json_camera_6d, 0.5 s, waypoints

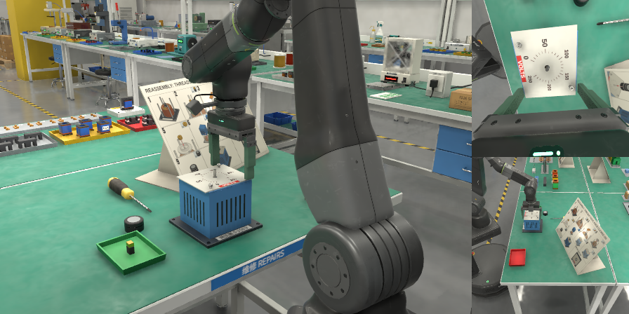R -10 21 994, 1 95 31, -63 -23 74, 110. Base. Camera 469, 1 -95 -32
{"arm": {"position": [-0.010, 0.021, 0.994], "rotation": [-0.777, 0.204, -0.596, -0.630, -0.232, 0.741], "gripper": 0.110}, "base": [0.000, 0.000, 0.000]}

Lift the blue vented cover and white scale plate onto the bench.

{"arm": {"position": [-0.009, 0.023, 0.993], "rotation": [-0.777, 0.204, -0.596, -0.630, -0.233, 0.741], "gripper": 0.110}, "base": [0.000, 0.000, 0.000]}
